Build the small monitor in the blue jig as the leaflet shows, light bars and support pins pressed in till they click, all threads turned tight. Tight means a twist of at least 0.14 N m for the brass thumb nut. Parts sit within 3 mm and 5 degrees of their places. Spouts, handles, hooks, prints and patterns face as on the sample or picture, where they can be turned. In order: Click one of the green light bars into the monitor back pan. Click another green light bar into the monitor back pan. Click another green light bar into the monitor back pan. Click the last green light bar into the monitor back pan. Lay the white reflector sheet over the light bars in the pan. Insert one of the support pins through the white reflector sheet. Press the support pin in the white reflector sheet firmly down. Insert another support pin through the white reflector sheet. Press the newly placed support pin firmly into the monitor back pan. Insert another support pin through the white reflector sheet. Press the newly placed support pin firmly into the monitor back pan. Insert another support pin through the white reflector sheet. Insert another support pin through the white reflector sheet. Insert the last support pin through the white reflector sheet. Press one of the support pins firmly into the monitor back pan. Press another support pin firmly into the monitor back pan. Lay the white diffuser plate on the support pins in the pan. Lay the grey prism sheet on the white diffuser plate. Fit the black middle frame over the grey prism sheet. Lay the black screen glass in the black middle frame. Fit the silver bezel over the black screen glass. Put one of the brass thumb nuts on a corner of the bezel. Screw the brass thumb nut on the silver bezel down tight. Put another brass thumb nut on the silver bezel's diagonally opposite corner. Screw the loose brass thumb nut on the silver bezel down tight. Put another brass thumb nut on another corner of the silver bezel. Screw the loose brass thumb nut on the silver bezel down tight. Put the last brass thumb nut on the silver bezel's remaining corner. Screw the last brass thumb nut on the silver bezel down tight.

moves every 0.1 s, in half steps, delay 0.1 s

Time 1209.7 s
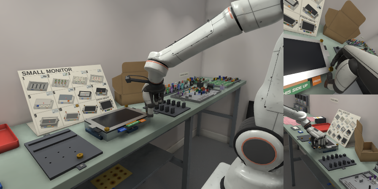C515 R510574438500600504487496599014t524542655i524592657m509562605r486558593l470556585e592473344

R498498499502452504500t500501500i500497500
R496498499503458502500t501502499i501495499
R495498496502464501500
R494500495500466503500i502492497
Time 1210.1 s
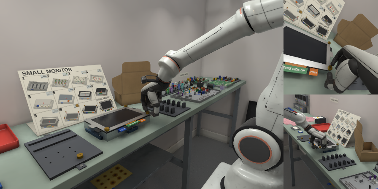C515 R511574439498600505454495589015t524543655i524595659m509562605r486558593l470556585e596474338

R491500496500466503500
R489500495500466500500i502490496
R487500491500468500500i502490495
R487500488500466500500i502490495
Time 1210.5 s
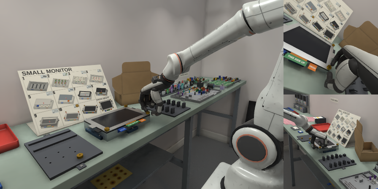C515 R512574441497600505435495576013t524543654i524593659m509562605r486558593l470556585e594474337

R486500485499462502500
R486500482497460500500i502490494
R483500480497456500500i502491494
R481500479497450500500
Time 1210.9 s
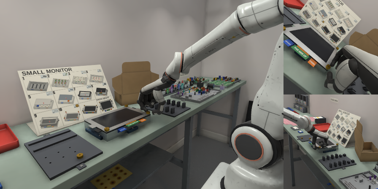C515 R512574442497600505418495557011t524544654i524590657m509562605r486558593l470556585e590474339

R480500473496442502500
R496498495500436500500i500500501
R499498502500430500500i499503502
R499500502499418502500i499504502
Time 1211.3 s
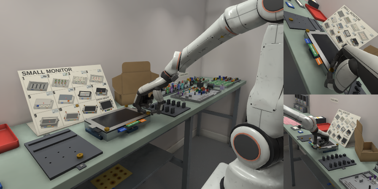C515 R509574438496600502403496523008t524544654i526584653m509562605r486558593l470556585e585473347

R499500502497410500500i499504502
R499500502496402499500i499503502
R497500500496400499500t500504500i500500501
R498500499496412499500t500506500i501496501
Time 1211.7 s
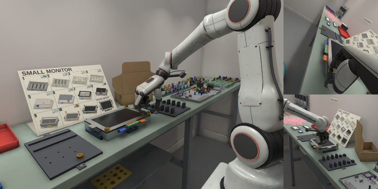C515 R509574438496600500414496449011t525544654i525589656m509562605r486558593l470556585e576475368

R498500499497428498500
R500500500497456498500t499499500i500495500
Rt499498500i500495500
Ri500499500
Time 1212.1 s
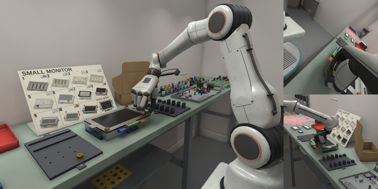C515 R508574439497600498444496417006t525546655i525585657m509562605r486558593l470556585e568480382

Rt500503499i500499499m500500499r500500499l500500499
R503500500500504500500t501506498i501497498m500500496r500500496l500500496
R503500500500528500500t501507497i501495497m500500495l501500496
R503498500500558500500m500500495r500500496l501501496
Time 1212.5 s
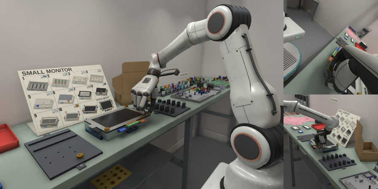C515 R508574438497600497441496419005t524547654i526583656m509562603r486558591l470556582e568480382

R503498500500582500500t501506498i500495498m500500496r500500496l501501496
R503496500502598501500m500500496r500500496
R503496500503600502500m500500496r500501496l500501497
R504498498503594502500m500500496r500501496l500501497
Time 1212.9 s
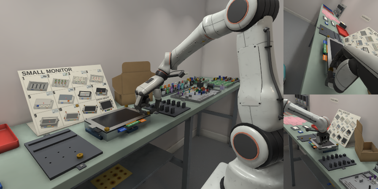C515 R509574439497600498404496471004t524547654i526583656m509562597r486557586l470557578e576475369

R504498498503584502500m500500496r500501496l500501497
R506498499504574501500m500500496r499501496l500501497
R504498501504566501500m500501496l500501497
R504498501504556501500
